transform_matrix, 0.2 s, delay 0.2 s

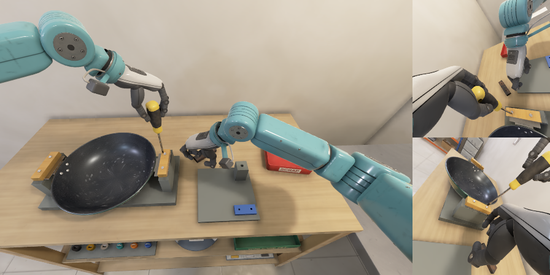R 459 2 143, 0 0 -100, 48 88 0, 23, tips 16 21 106, 17 73 108, 6 44 74. L 514 117 297, 0 1 -100, -63 78 1, 23, tips 16 -26 124, 24 -64 126, 6 -63 125. Base. Head -3 46. Camera 144 -4 577, 70 -4 -72, -5 -100 0
right matrix: -0.876 0.482 -0.002 0.459 0.482 0.876 -0.001 0.002 0.001 -0.002 -1.000 0.143; gripper: 0.023; thumb: 0.016 0.021 0.106; index: 0.017 0.073 0.108; middle: 0.006 0.044 0.074
left matrix: -0.780 -0.625 -0.003 0.514 -0.625 0.780 0.010 0.117 -0.004 0.010 -1.000 0.297; gripper: 0.023; thumb: 0.016 -0.026 0.124; index: 0.024 -0.064 0.126; middle: 0.006 -0.063 0.125
base: 0.000 0.000 0.000
head: -0.051 0.798

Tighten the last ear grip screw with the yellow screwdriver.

right matrix: -0.876 0.482 -0.002 0.459 0.482 0.876 -0.002 0.003 0.001 -0.002 -1.000 0.142; index: 0.017 0.074 0.108
left matrix: -0.070 -0.998 -0.002 0.516 -0.998 0.070 0.001 0.119 0.000 0.002 -1.000 0.298; gripper: 0.008; thumb: 0.018 -0.046 0.118; index: 0.022 -0.051 0.122; middle: 0.006 -0.055 0.122
